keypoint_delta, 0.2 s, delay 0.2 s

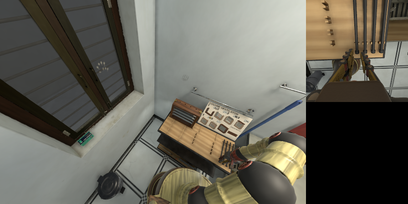R 641 1080 183, 0 100 1, 83 1 -55, 21. Base. Camera 1158, 0 77 64, 100 0 0

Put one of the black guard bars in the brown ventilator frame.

R498521500502499500502499501 B500500500
